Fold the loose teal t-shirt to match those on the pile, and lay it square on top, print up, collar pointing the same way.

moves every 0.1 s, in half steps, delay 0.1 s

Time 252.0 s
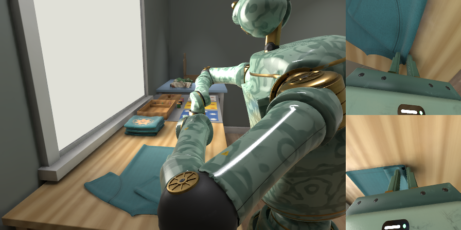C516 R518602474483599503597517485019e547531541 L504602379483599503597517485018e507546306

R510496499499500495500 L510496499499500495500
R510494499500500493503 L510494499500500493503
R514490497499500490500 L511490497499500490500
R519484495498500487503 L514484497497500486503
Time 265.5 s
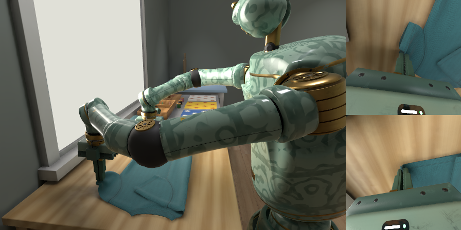C516 R472603482495600500599505484004e529531528 L442598407495600501599505485002e490543350

R511484497503500511500 L531462495500500507500
R515482498503500514500 L539460493501500510500
R517484499503500514500 L545460492501500510500
R518484497502500515500 L550462491501500510500
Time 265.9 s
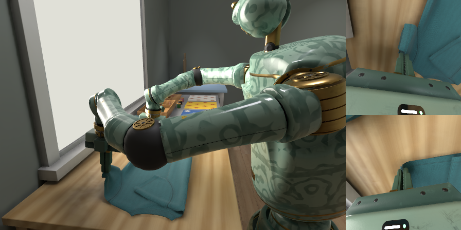C516 R474599481486599502598514485004e532530531 L448590406489599501598511485002e490540343

R520486498503500518500 L553468490503500511500
R521488496503500518500 L555474491503500511500
R521492496504500516500 L555482491503500511500
R521496496504500516500 L554494493503500511500
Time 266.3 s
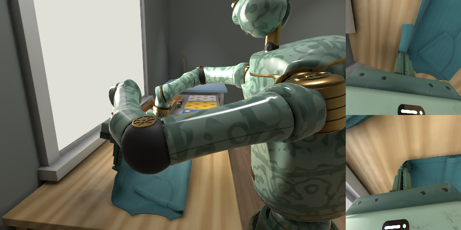C516 R478596481474597504595526485004e537529535 L458583404480598503597520485002e491537334

R521500496503500518500 L552502492503500511500
R518502497503500518500 L552508492500500512500
R518502497502500515500 L552512492500500512500
R518502497502500515500 L552516492503500511500
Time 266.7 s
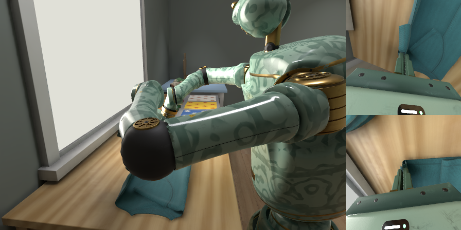C516 R482596480462592506591539486004e541531538 L470583402472596504595529485002e492536329

R518504497502500515500 L549520492503500511500
R515504498502500515500 L546520493503500511500
R515504498503500514500 L542520493500500512500
R514504497502500513500 L539522493501500510500
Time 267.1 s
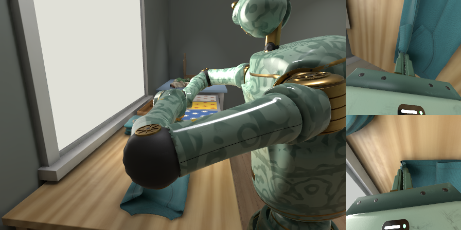C516 R486597480452587507586549486004e545533539 L480587401464593506592537486002e493538326

R514504497503500511500 L535524496501500510500
R513506498501500510500 L531528495501500510500
R510506499501500510500 L528528496501500510500
R510506499502500508500 L526528495502500508500
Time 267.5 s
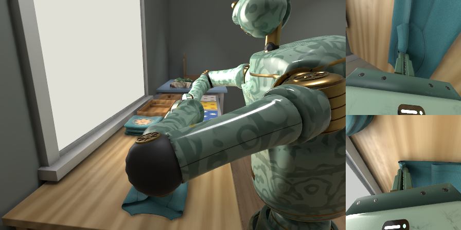C516 R488598479445583508582556487004e547536540 L487592400457590506589544486002e494542327

R508504498503500507500 L523526497500500507500
R508504498501500505500 L520524498501500505500
R505502499500500504500 L515520498501500505500
R504502500 L509510496
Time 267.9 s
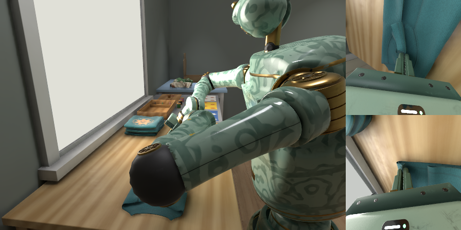C516 R490599479441580509579560488004e548538540 L492598399452587507586549486002e495547328

R503500499 L505504499
hold
hold
L500498500
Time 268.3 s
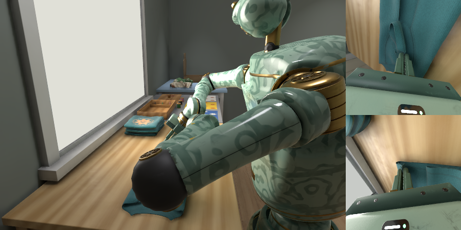C516 R491600479440579509578561487004e548538540 L493600399451587508586550487002e495548328

hold
R500500500500500500508 L500498500500500500510
R503498499499500497500e495490497 L503498499499500495500
R508496498500500493510 L508496498498500487519
R511494497499500490500 L511494497498500485500
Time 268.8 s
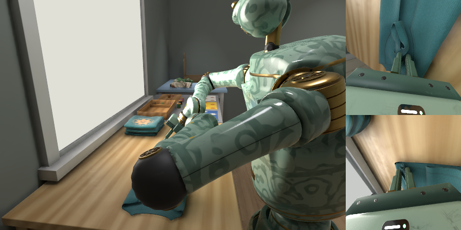C516 R491599479441580509579560487022e548538540 L493599399453588507587547486021e495548328

R514496497498500487504 L513496498498500485505
R513496498498500487500 L514496499498500485500
R514498497498500487500 L515496498498500485500
R518500497499500486500 L518496497496500484500
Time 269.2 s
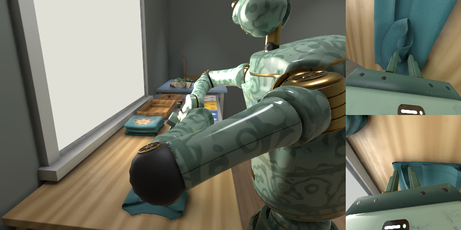C516 R493599478448585508584552487026e547535540 L496598399464593506592537486026e495545327

R521500496499500486500 L521498496497500482500
R525500494498498485500 L525498497497498482500
R526502495499496483503 L527498498499496483503
R524502496499496483500 L526498499498496485500
